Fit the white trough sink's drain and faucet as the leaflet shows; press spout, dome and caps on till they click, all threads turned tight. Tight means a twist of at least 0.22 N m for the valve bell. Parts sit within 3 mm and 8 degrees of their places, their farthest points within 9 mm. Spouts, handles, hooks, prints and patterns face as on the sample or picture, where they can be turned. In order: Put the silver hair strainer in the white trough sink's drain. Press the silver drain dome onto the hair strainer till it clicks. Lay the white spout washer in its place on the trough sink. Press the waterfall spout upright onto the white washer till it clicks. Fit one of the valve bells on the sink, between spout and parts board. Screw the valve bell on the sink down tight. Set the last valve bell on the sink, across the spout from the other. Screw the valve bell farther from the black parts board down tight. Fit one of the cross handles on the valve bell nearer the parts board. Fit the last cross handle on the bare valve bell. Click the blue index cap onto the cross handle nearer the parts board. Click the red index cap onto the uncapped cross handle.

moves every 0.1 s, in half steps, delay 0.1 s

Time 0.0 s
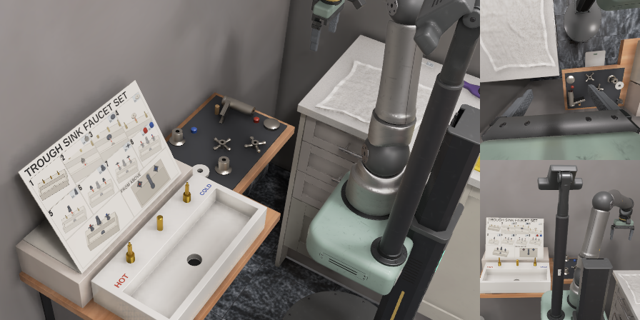C544 R575757651500600500448500414110e603676568

hold
R500492500
R500480500500500500460
R481488492500500500460
R453512481501498503460
R430532471501496503468
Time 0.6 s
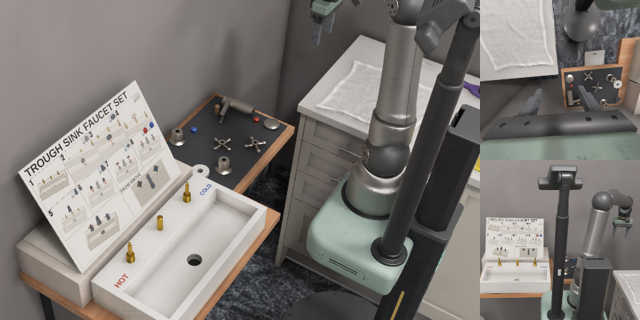C544 R572755650500600500448500414056e603676567

R419540467502498504500
R413544465502498504500
R413544465502496504500
R413544465
R413544465502498504500
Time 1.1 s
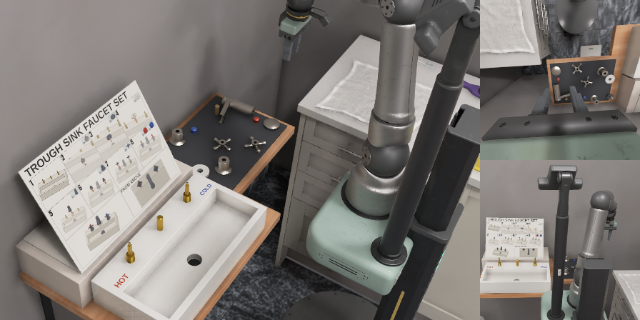C544 R550766641497600502451500413038e600677568

R413544465501498506500
R414544463501496506500
R413544465502496504500
R413544465502496504500
R415544466502498504500
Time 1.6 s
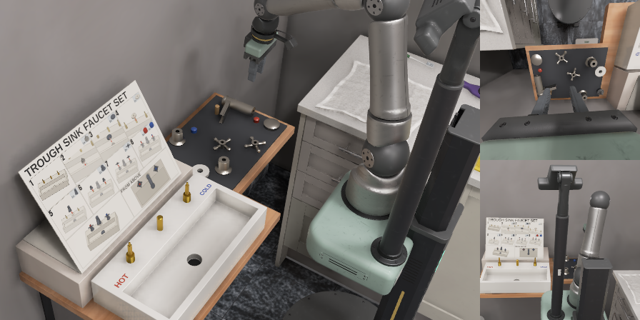C544 R526779631493600503453500411038e592679575

R415544466502498504500
R413544465501496506500
R413544465
R413544465502498504500
R413544465504498505500
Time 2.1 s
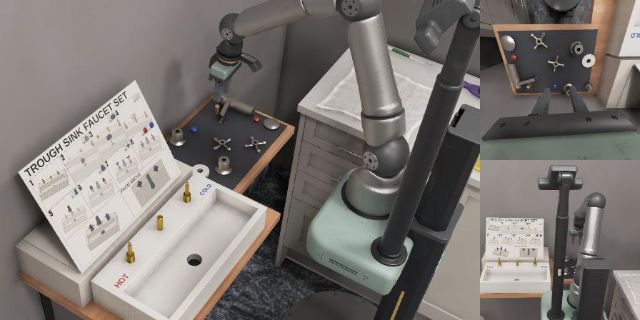C544 R502791621490599504456499410038e578685582

R416544464502496504500
R414544463502496504500
R413544465502498504500e439540513
R415542466501498506500e439544510
R421548470501496506500
